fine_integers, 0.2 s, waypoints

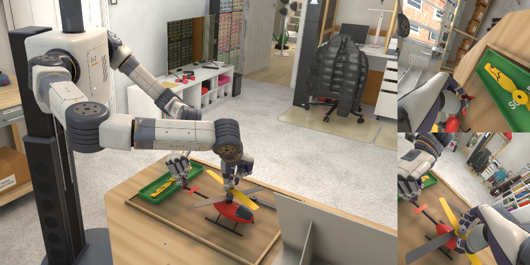R 636 -296 963, 0 0 -100, 29 96 0, 29, tips 15 25 124, 24 69 125, 6 69 126, -10 40 66, -22 39 60. L 482 -216 893, 39 -31 -87, 48 87 -10, 0, tips 16 -40 124, 17 -52 126, 6 -45 62, -10 -44 56, -22 -42 51. Base. Camera 669 -1157 1521, -14 90 -42, 99 16 3
63566,-29646,96287,-4677,-31051,1,2917,1470,2477,12414,2392,6931,12512,593,6857,12555,-1016,3996,6617,-2168,3861,5981,48229,-21574,89347,6239,25823,-3041,0,1574,-4043,12379,1702,-5236,12553,634,-4521,6240,-1011,-4352,5573,-2229,-4196,5086,0,0,0

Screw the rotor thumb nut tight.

63749,-29564,96387,2701,-31286,7,2914,1484,2485,12415,2394,6936,12510,593,6813,12532,-1026,4018,6554,-2141,3858,5986,48306,-21524,89385,6243,25832,-3052,0,1741,-5135,11984,1831,-4083,12126,636,-4480,6255,-1021,-4368,5562,-2171,-4155,5088,-5,-6,-1
